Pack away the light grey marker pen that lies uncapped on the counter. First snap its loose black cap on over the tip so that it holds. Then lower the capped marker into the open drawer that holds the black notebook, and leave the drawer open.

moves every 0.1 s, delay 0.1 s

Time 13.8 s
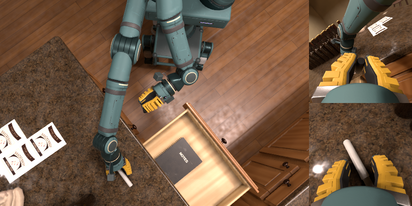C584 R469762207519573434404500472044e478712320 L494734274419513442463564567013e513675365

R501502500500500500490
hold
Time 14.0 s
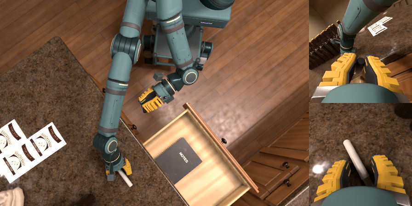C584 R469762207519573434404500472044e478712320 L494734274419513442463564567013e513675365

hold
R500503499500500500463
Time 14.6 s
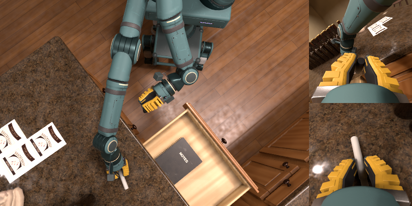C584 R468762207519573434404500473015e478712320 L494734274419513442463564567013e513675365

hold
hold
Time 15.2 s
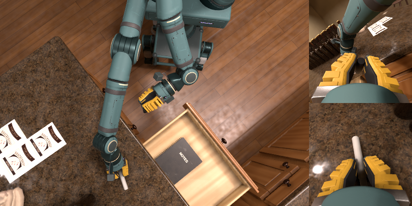C584 R469761207519573434404500473013e478712320 L494734274419513442463565567013e513675365

hold
hold
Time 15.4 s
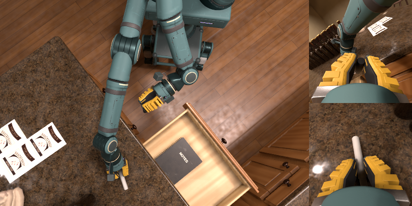C584 R469761207519573434404500472013e478713320 L494734274419513442463565567013e513675365

R500498503
R499489507501500499500 L499501499
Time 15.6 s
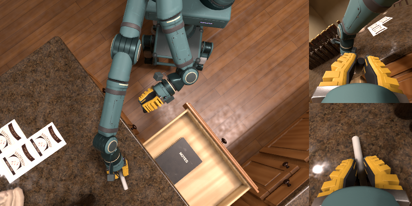C584 R469761207519573434404500472013e478713320 L494734274419513442463564567013e513675365

R498478512502501497500 L495500498497502499500
R498473516503503495500 L489499497494504497500
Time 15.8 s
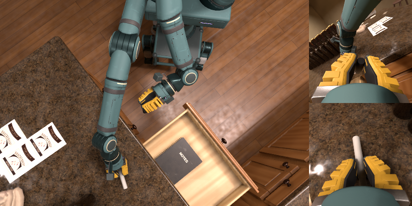C584 R468759209519573435404501473012e478706321 L494734274419513443463565567013e513675365

R498479517505504492500 L482500494492506496500
R498487517507506489500 L477501492490508495500e498510493
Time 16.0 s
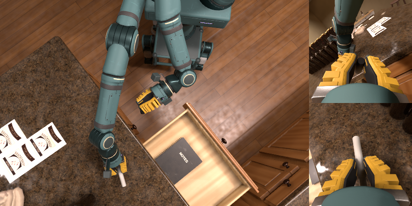C584 R468753212521574436403506476012e477697322 L490734273417512445468569564013e513676364

R497492517509507487500 L476501491488508494500e502506490
R498493518509508486500 L476500492488508494500e504503488
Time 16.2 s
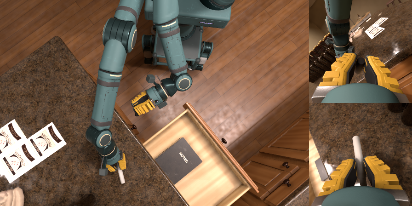C584 R468751216525575439403516481012e476691324 L485734271414511449474576560013e512679363

R498494519509508485500 L476499492488509494500e505503487
R498494518509508485500 L475500492488509494500e506503486
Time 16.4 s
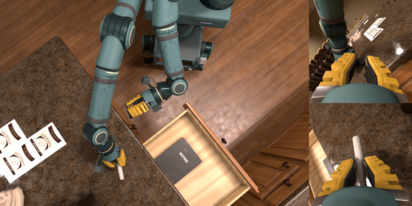C584 R467749220529576442405528489012e474688326 L480734269412510454482582554013e513679360

R498495517509508486500 L478501492489508494500e506504487
R499494517509508485500 L480499492490507495500e503506490
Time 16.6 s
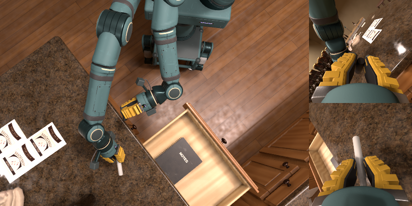C584 R467748224534576445408539497012e472685327 L474734267409510459489587547013e514680357

R499494518509507485500 L484499494492505496500e501506493
R498494518509507485500 L488500496494504497500e502504494
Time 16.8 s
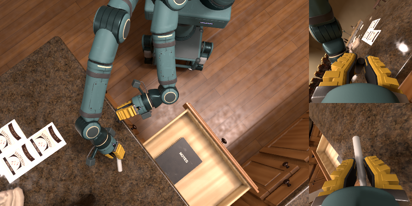C584 R467746228540576448413549505012e471682329 L470734266408511463494591541013e515682355

R498495517509508486500 L495500498497502498500e502501497
R498495517509508486500 L499500500
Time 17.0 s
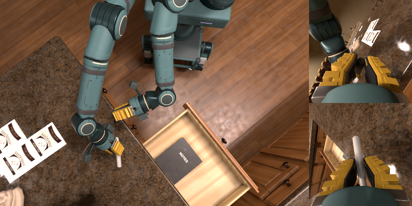C584 R466745232545574451420558514012e469680331 L468734265407511465497593538013e515683353

R499494517508507486500
R498495515507506488500
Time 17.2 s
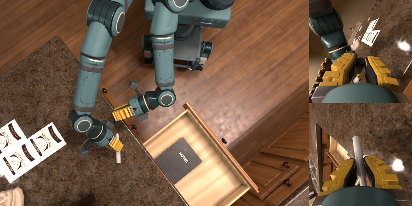C584 R466744236550572452428565523012e467678333 L468734265407512465497593538013e515683353

R498497511506505491500
R499497508505504493500
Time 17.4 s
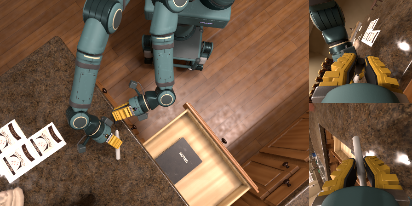C584 R465743239554570454435570529012e465676334 L468734265407512465497593538013e515683353

R500498505
hold
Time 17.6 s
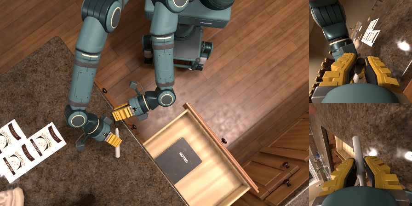C584 R465742240556569454439572533012e464675335 L468734265407512465497593538013e515683353

R500500500500500499500
hold
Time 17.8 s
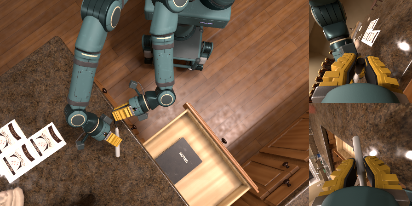C584 R465742241556569454439572533012e464675336 L468734265407512465497593538013e515683353

hold
L501500498501501501500
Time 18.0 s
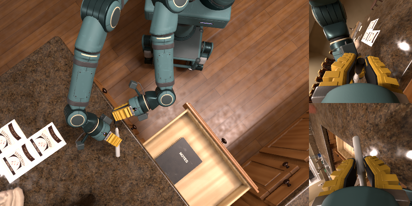C584 R465742241557569454439572533012e464675336 L468734265407512465497593538013e515683353

L501502495501502501500
L501504491
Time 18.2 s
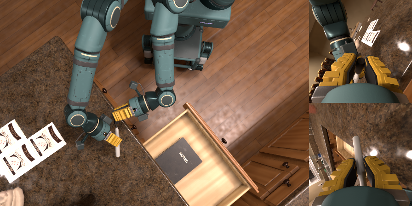C584 R465742241557569454439572533012e464675336 L468734264407511466497592539013e516683353

L501505489
L500505488
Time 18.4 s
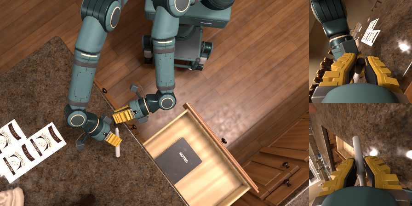C584 R465742241557569454439572533012e464675336 L468735262406511467497592539013e516684351

L500505488
L500505488
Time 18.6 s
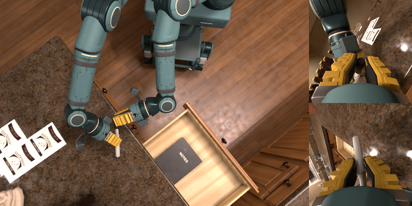C584 R465742241557569455439572533012e464675336 L468736260406511467497592538012e517686348

L500506487501500500500
L500505488
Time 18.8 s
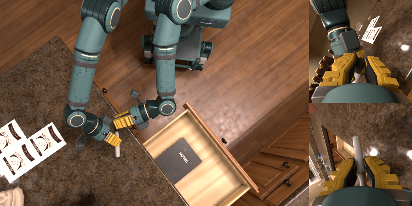C584 R465743240557569455439572533012e464675335 L468737257406511467497592539012e518688346

L501504490
L500504492e507502491
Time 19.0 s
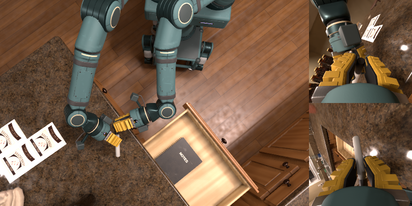C584 R465742241557569454439572533012e464675336 L468738255406511467497592539013e519689344

L501504492e508501490
L501503493e506501493
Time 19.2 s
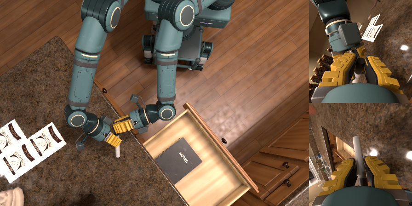C584 R465743240556569454439572533012e464675335 L468739254406511468497592539013e521690342

L501502495
L501500499
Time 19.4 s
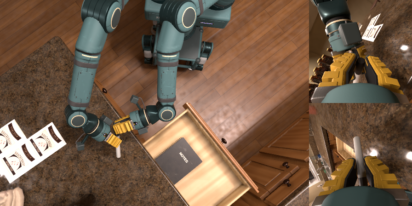C584 R465743240556569454439572533011e464675335 L468739253406511468497592539013e522690341

L502499502
L501499503
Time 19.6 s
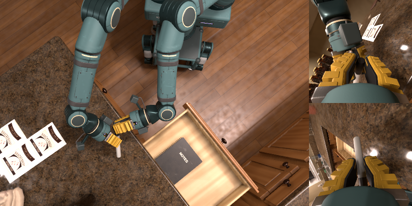C584 R465743240556569454439572533011e464675335 L468739253406511467497592539013e522689341

L500499504
hold
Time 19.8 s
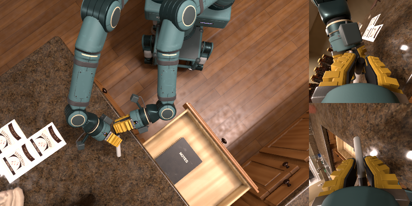C584 R466742241557569454439572533012e464675336 L468738254406511467497592539013e522688341

hold
hold
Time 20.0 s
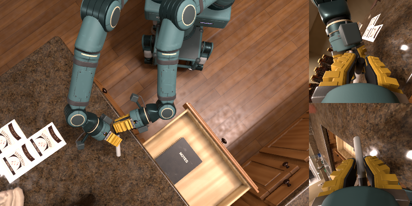C584 R465742241557569454439572533012e464675336 L468738254406511467497592539013e521688342

L501500501500500500538
hold
hold
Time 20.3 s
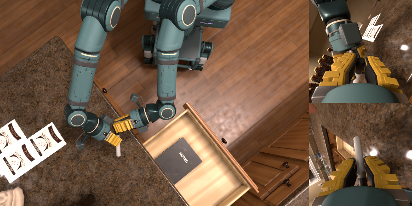C584 R465742241557569455439572533012e464675336 L468738254406511467497592539012e522688342

hold
hold
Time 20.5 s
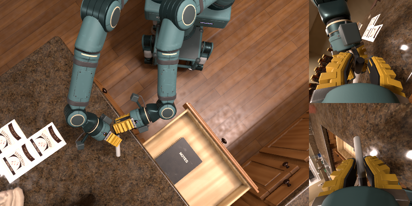C584 R465742241557569454439572533012e464675336 L468738255406511467497592539043e521688342

hold
L501500501500500500503
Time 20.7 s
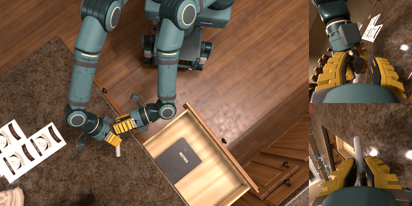C584 R465742241557569454439572533012e464675336 L468738255406511467497592539045e521688342

L507498506
R501501500 L516495513500500500506
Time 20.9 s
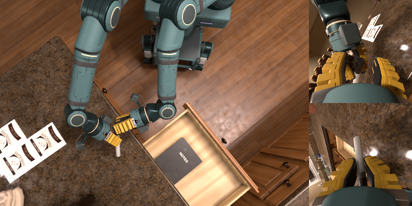C584 R465742241557569454439572533012e464675336 L468738255406511467497592539050e521688342

R508503499498497502500 L526493519e500481511
R518505498495494504500 L535493522500500500504e501479512
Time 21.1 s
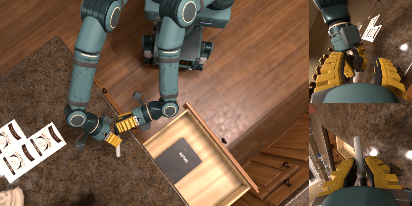C584 R465743241557569454439572533012e464675336 L472737257406511467497592539057e522684344

R528508496493491506500 L540493521e505479509
R536511495492489507500 L543494520500501500504e508481505
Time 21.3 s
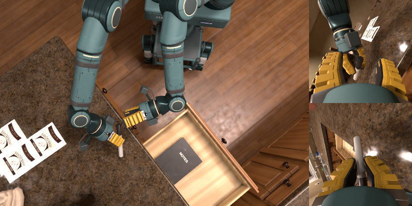C584 R469744240557569455436571528012e465675335 L479736262406511466497592539062e522680346

R539513495491487508500 L544496519e509484502
R539512495490487508500 L545496518500501500503e511486499
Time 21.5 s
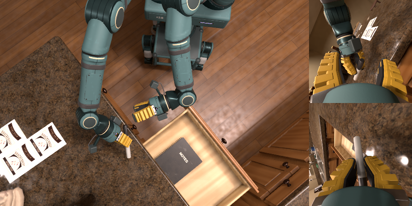C584 R477746239557569455430569518012e468675334 L489734267406511466497592539068e523675348

R539512495490487508500 L546496517e512486498
R539511496491487507500 L545497517500500500504e512489496
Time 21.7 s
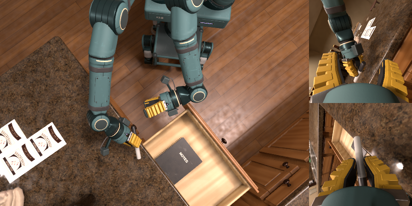C584 R485749238557569456425566505012e471675333 L499733271406511467497592539072e526672348

R538512496491488507500 L545497516e519485492
R538512495490487508500 L546496517500501500505e529480488
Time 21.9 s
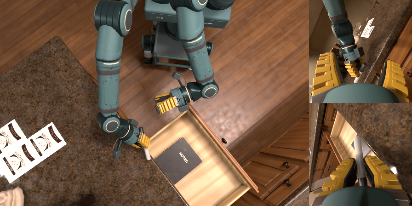C584 R494751237558570457421561493012e474676331 L509733275406511466497592539076e528670347

R538511495490487508500 L546496517e539476487
R539511495491488507500 L545496517500500500503e545475487
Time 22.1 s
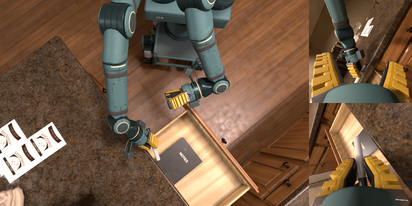C584 R502754236558570457419555481012e477678329 L519732278406511466497592539082e534665345

R539512495491488507500 L543496516e542479489
R539512495490487508500 L540497515e541483491
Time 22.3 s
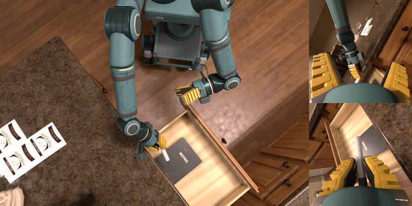C584 R511757234558570458418549469012e480680328 L528731282407511466497592539085e544660342

R539513495490487508500 L532498511e538487493
R538512495491487508500 L523498508e531489496
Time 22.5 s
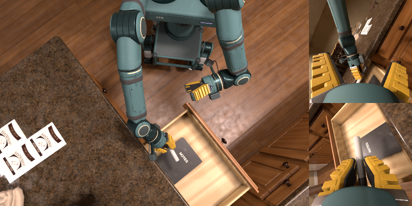C584 R520760233557571459419541458012e485682326 L537730286407511466497592539085e552656340

R538511495491488507500 L512499504e517494498
R538512496490487507500
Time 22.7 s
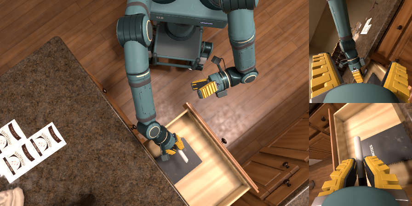C584 R528762232557571459422533447012e489685324 L542730287407511466497592539085e559653339

R537513495490487508500 L500500500500501500500
R537514496491488508500
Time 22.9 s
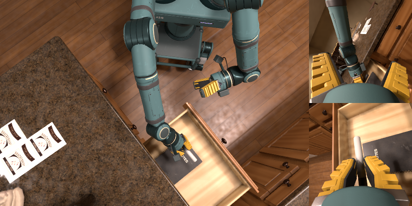C584 R537765231557571460426524438012e494688322 L543730288407511466497592539085e561653339

R534518498491489507500
R529523499492490506500
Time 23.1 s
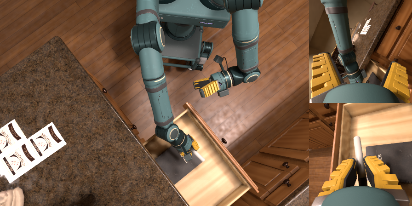C584 R545768230557572461431515429012e499692321 L543730288406511467497592539085e561653339

R521530501493491505500
R516537503494492504500
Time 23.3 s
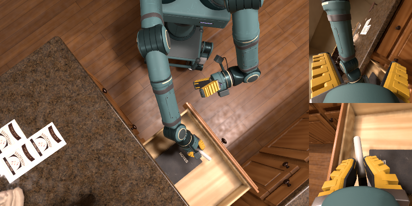C584 R551773230556573460436507423012e503697320 L543730288406511467497592539085e561653339

R511540505495494503500
R508540505496495503500
